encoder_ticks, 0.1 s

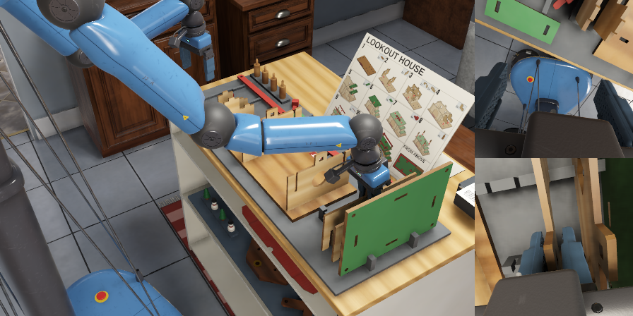R joints 42 31 59 5 -78 -28, 524 -583 135, 20 -6 -98, -25 -97 0, 19. L joints -17 25 83 0 -108 17, 555 66 213, 0 0 -100, 0 -100 0, 94. Torso joints 820. Base. Camera -322 -1057 1063, 51 57 -65, 71 -70 -5
2522,2397,2714,2109,1155,1733,19,1849,2327,2998,2048,819,2247,94,820,0,0,2048

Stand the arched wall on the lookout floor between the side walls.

2522,2397,2715,2109,1155,1733,0,1849,2327,2998,2048,819,2247,94,820,0,0,2048
